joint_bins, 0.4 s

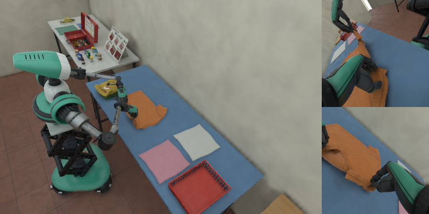R joints 47 58 -60 120 31 -70 60, 481 -181 136, 5 0 -100, 100 2 5, 0, tips 14 40 125, 22 48 125, 7 52 126, -13 47 121, -27 49 109. L joints 58 29 -65 63 99 -71 -81, 511 98 41, -1 -3 -100, 18 98 -3, 38, tips 15 -20 124, 21 -73 125, 4 -73 125, -13 -74 121, -28 -75 109. Torso joints 306. Base. Camera -50 -1226 1395, 44 56 -70, 83 -56 7

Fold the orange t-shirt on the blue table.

128 128 128 128 128 128 128 0 128 128 128 128 128 128 128 128 128 128 128 128 128 128 128 126 122 128 117 128 127 116 101 128 128 128 128 128 128 128 128 128 128 128 128 128 128 128 128 128 128 128
